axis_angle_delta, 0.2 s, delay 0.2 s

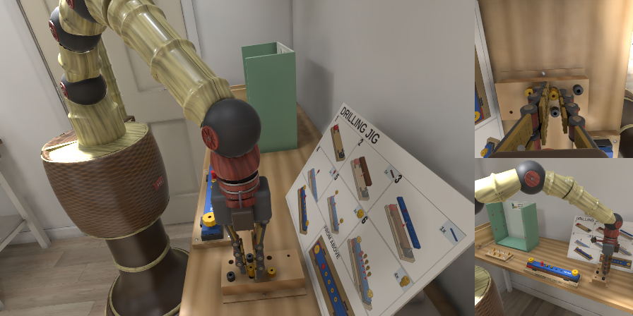R 656 -390 68, -1 1 -100, -96 -29 1, 13. Base. Camera 777 -727 488, -29 83 -47, 96 26 -12

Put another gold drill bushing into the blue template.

position: -3.2 4.5 3.5; rotation: 0.74 0.67 -0.03 0.1; gripper: 0.8
base: 0.0 0.0 0.0
